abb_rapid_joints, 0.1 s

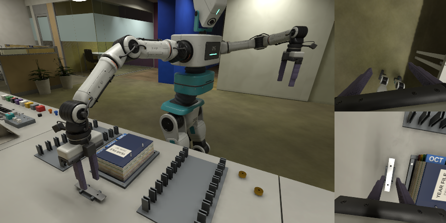R joints 19 98 -94 46 -19 54 92, 86 -796 58, 1 1 -100, -16 99 1, 40. L joints 101 36 -88 83 -82 100 -103, 520 200 302, 0 0 -100, 49 -87 0, 128. Torso joints 384. Base. Camera 582 -1011 512, -56 74 -38, 79 61 1
T_ROB_R: MoveAbsJ [19.4,98.1,-93.9,46.3,-18.7,53.8,91.6], vmax, fine, tool0;
T_ROB_R: g_MoveTo 39.9;
T_ROB_L: MoveAbsJ [100.6,35.9,-87.6,83.2,-82.5,99.6,-102.8], vmax, fine, tool0;
T_ROB_L: g_MoveTo 128.0;
Set_torso [384.2];
Set_base [0.0,0.0,0.0];

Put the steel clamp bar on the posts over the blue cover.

T_ROB_R: MoveAbsJ [19.2,97.5,-94.5,45.7,-18.2,53.2,91.2], vmax, fine, tool0;
Set_base [-0.2,0.1,0.0];
